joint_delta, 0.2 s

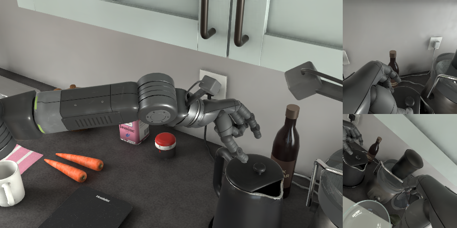R joints -11 129 41 84 116 -79 20, 440 -375 438, 0 0 -100, 100 0 0, 96, tips 15 -12 123, 21 106 124, 4 106 125, -13 107 122, -28 104 102. L joints 107 3 -93 58 80 -43 79, 642 -151 289, 11 -64 -76, -99 -3 -11, 38, tips 15 -11 124, 16 -83 125, 6 -43 75, -10 -40 66, -21 -39 59. Torso joints 325. Camera 24 -359 784, 70 44 -55, 53 -85 -1

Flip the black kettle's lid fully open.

R499500500499500500499500 L497498499500496502503495t500495500i500505500m500500500r500500500l500500500
